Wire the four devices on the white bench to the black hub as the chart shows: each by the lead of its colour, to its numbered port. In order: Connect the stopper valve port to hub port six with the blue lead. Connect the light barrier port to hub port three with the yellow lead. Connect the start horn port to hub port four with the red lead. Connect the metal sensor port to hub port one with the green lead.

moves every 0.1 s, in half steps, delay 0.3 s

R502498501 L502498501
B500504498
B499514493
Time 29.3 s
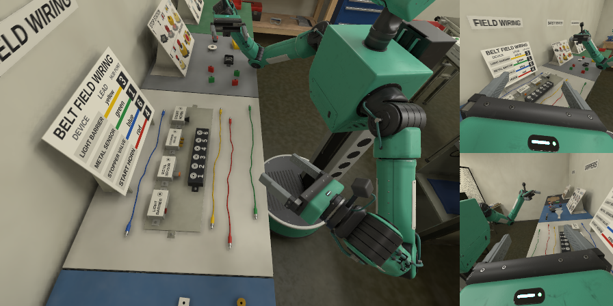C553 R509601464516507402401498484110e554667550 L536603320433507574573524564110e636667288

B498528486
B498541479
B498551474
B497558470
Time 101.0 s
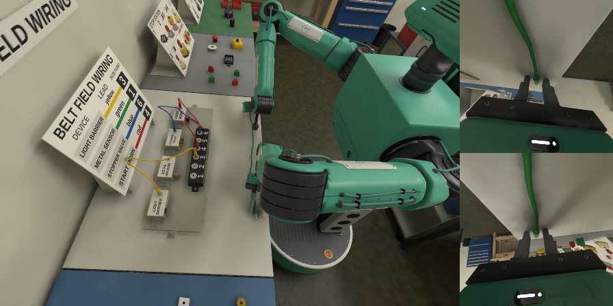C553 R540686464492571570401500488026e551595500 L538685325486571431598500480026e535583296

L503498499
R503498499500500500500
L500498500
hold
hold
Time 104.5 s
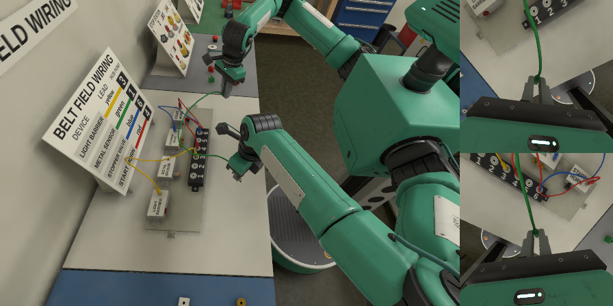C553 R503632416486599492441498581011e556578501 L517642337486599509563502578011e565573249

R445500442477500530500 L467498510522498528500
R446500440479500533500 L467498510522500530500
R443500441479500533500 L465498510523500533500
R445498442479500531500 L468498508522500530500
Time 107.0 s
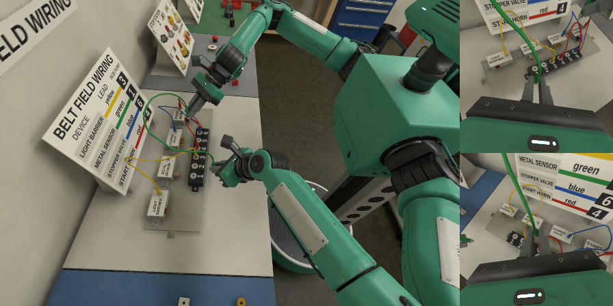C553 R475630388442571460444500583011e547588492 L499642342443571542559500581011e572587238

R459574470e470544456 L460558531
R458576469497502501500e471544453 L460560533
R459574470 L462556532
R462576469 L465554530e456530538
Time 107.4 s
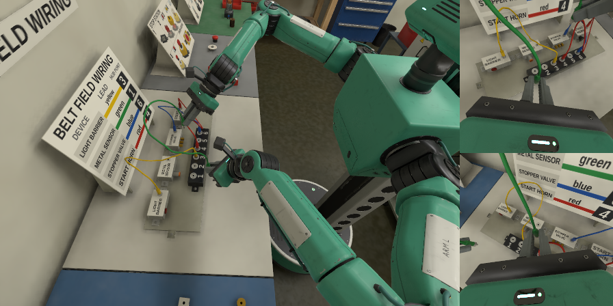C553 R468642384442571461444500583011e542594485 L493650347443570542559500580011e564591243

R465566472 L468546525e463522534
R468560475 L474538521e469522532
R478546484 L485530514e478524522
R489532490 L492522510e485518514
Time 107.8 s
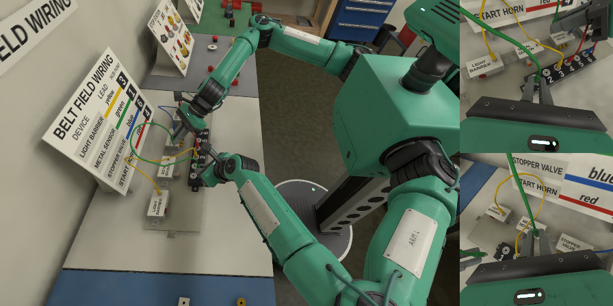C553 R460656378441571461445501583011e538601477 L486661352443570543559500580011e557596249

R497522497 L498516506e491514510
R500512500 L501510503e494510506
R504506501 L502506501e497506503
Le496500505
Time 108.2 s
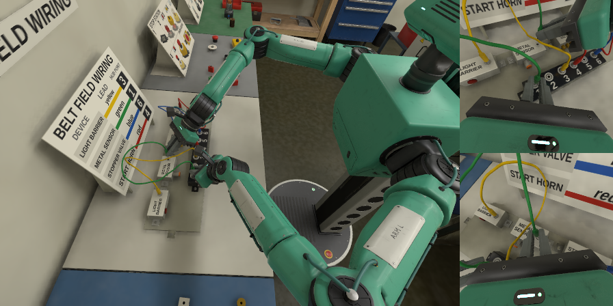C553 R455667374441571461445500583011e536607471 L481669356443570543559500580011e552600253

hold
hold
L504498501
hold
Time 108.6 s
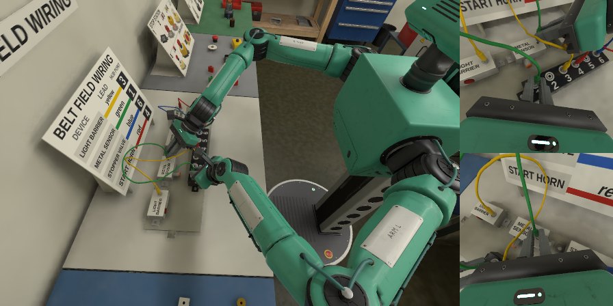C553 R454669374441571461445500583011e535609470 L481671356442570543559500580011e552601254

hold
L504498501
hold
hold
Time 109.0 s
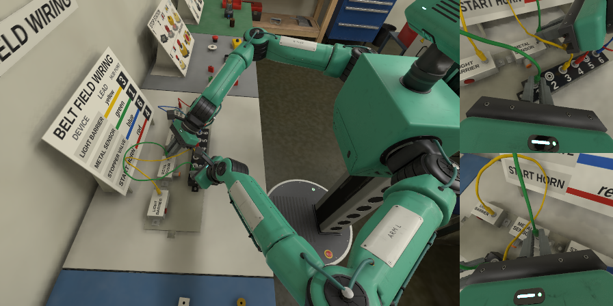C553 R454669374441571461445500583011e535609470 L481670356442570543559500580011e552601254

hold
hold
hold
hold
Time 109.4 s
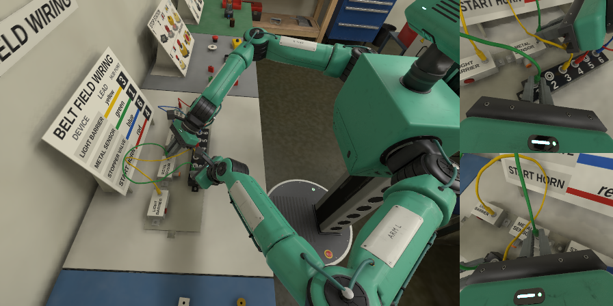C553 R454669374441571461445500583011e535609470 L481670356442570543559500580011e552601254

hold
hold
hold
R501498503 L502498501
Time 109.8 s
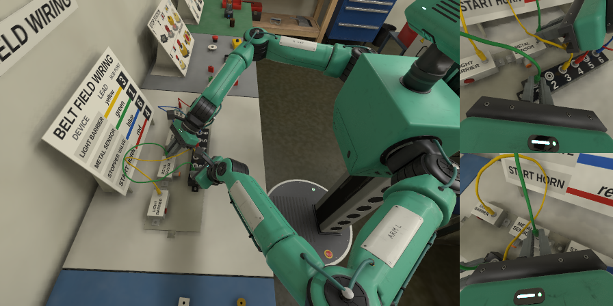C553 R454669374441571461445500583011e535609470 L481671356442570543559500580011e552601254

L500500500
R501502504 L500504500
R501508504 L502510501
R501514504 L502514501
R501516503 L501516503
R502518501 L502520501500500500500
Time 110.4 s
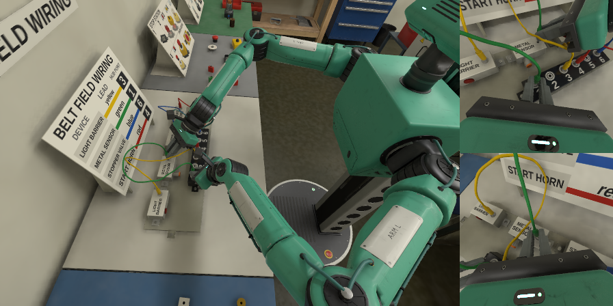C553 R454670374441571461445500583011e536609470 L481671356442570543559500580011e552602254

R502524501502500501500 L502522501
R502524501 L502524501
R502526501 L502526501
hold
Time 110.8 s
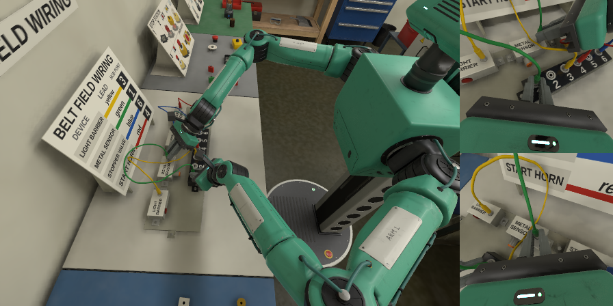C553 R454672374440570461445500583011e536611470 L481673356441568543559500580011e552605253

hold
hold
R502504501 L502504501
R502496501 L502494501e496480505
R502494501 L502492501
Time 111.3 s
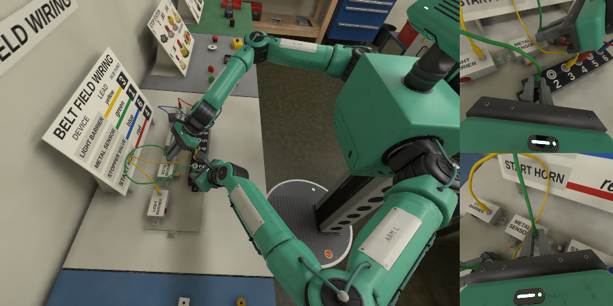C553 R454673374440570461445499583011e536612470 L481674356441568543559500581011e552606253

hold
hold
hold
hold
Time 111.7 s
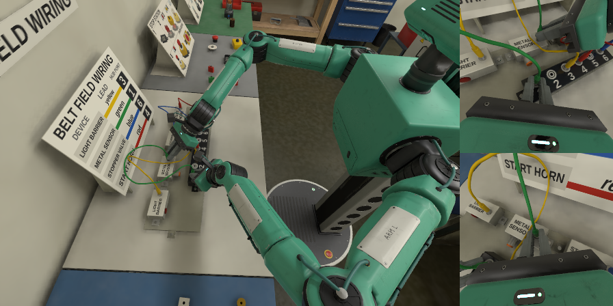C553 R454673374441571461445500583011e536611470 L481674356443570543560499580011e552604254

L504496501
hold
L504496501500500500500
hold
hold
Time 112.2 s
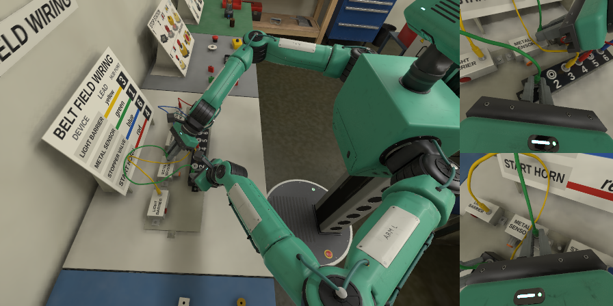C553 R454673374441571461445500583011e535611470 L481674356442570543559500580011e552604254

hold
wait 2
R504492501499500502510 L504498501499500502510
hold
hold
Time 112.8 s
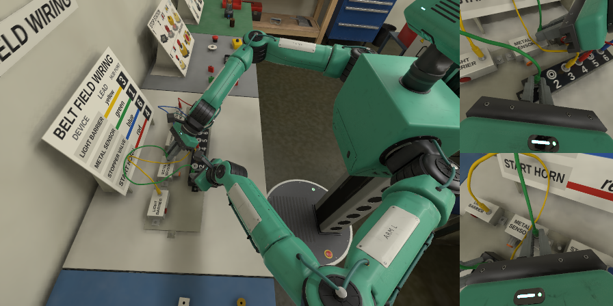C553 R454673374441571461445500583011e535611470 L481674356443570543559500580011e552603254

hold
R501502503 L500498500
R505494504 L504488499
R510482508 L510476495502500501500
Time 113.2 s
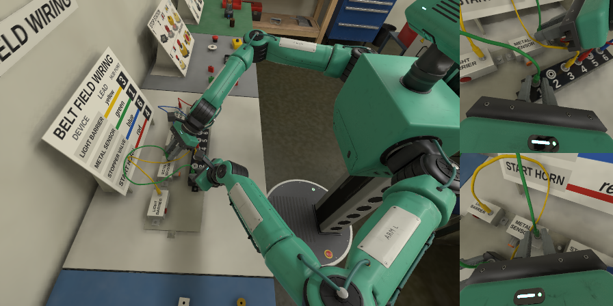C553 R454672374441571461445499583021e535611470 L481674356442570542559500580021e552604254

R518464514 L518462489
R525452519 L526452485
R531440521 L532440481e527462475
R532434523500500500539 L534434480500500500539e528460478
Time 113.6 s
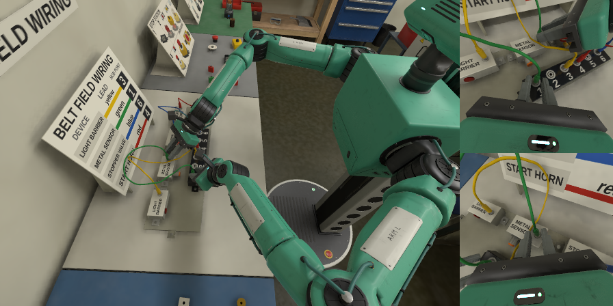C553 R455670375441571461445499583021e536610471 L482671355442569543559500581021e553603253

R537432527 L538434475e537460470
R542434533 L542436469
R548442539e525464546 L550442464
R555446545e531466554 L556446457
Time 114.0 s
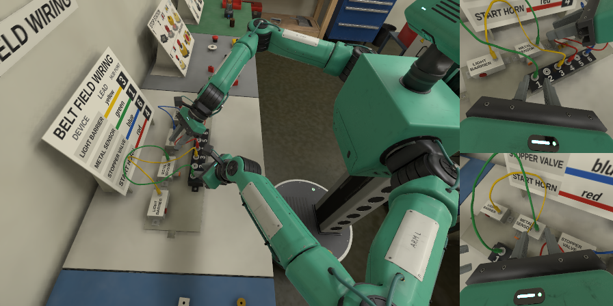C553 R461657379441570461445499583044e538603478 L488658350442569543559500581040e559596247

R560450549e536470558 L560450452
R561452552 L561452449
R558458548 L555460453
R548464541 L547466461
